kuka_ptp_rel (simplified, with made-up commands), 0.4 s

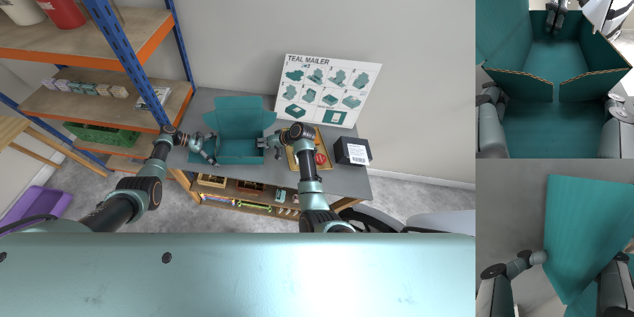R joints 14 -1 87 30 -82 -94, 564 -110 29, 30 51 -81, -16 86 49, 17, tips 0 -18 128, 12 17 132, -12 17 132. L joints 32 6 42 68 -88 -20, 556 91 16, -2 -89 -45, -100 5 -5, 126, tips 0 82 142, 12 -78 143, -12 -77 144. Torso joints 703. Base. Head 0 60. Camera 120 0 687, 50 0 -87, 0 -100 0

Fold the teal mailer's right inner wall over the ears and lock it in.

R: PTP_REL {A1 -7.81, A2 0.34, A3 5.42, A4 3.93, A5 13.63, A6 -9.92}
R: GRIP(3.2)
R: SET_thumb({thumb_x 0.0, thumb_y -1.0, thumb_z 0.2})
R: SET_index({index_x 0.0, index_y 1.1, index_z 0.5})
R: SET_middle({middle_x 0.0, middle_y 2.4, middle_z 1.3})
L: PTP_REL {A1 0.10, A2 -0.01, A3 -0.20, A4 -0.01, A5 0.03, A6 -0.07}
L: SET_thumb({thumb_x 0.0, thumb_y -9.7, thumb_z 2.2})
L: SET_index({index_x 0.0, index_y 8.7, index_z 1.7})
L: SET_middle({middle_x 0.0, middle_y 8.9, middle_z 2.8})
